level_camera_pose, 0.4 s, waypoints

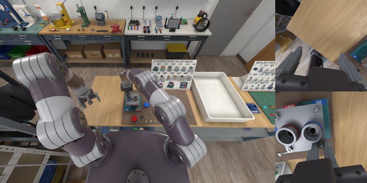R -83 731 486, 1 100 -1, -100 1 -4, 18. L -329 646 349, 0 100 1, 87 0 49, 94. Base. Head 0 55. Camera 861, 0 82 57, 100 0 0
R479683372501600499400501496018 L418661337500600501587500549094 B500500500 E500500

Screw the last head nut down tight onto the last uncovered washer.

R479683371501600499400501496007
